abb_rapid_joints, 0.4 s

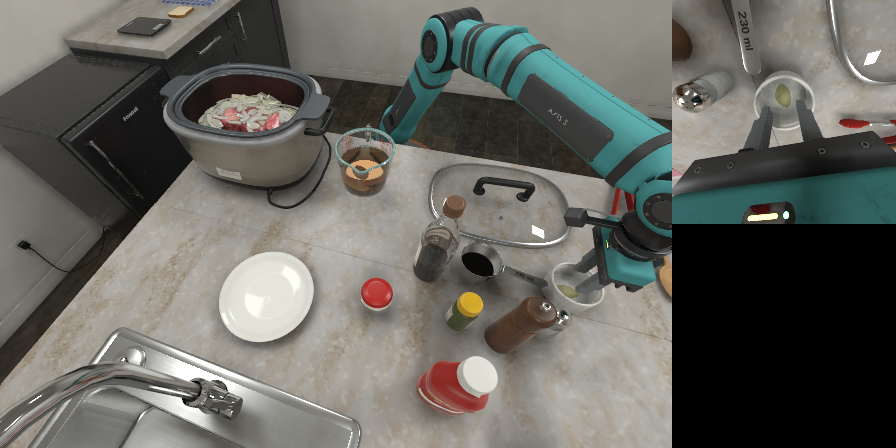R joints -38 22 70 0 88 -51, 705 498 70, 0 0 -100, -100 2 0, 34. Camera 1069 170 611, -53 -23 -82, -32 94 -6
MoveAbsJ [-37.7,21.6,69.8,-0.1,88.4,-51.3], vmax, fine, tool0;
g_MoveTo 34.2;

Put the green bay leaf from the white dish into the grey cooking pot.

MoveAbsJ [-37.8,21.7,70.9,-0.1,87.2,-51.8], vmax, fine, tool0;
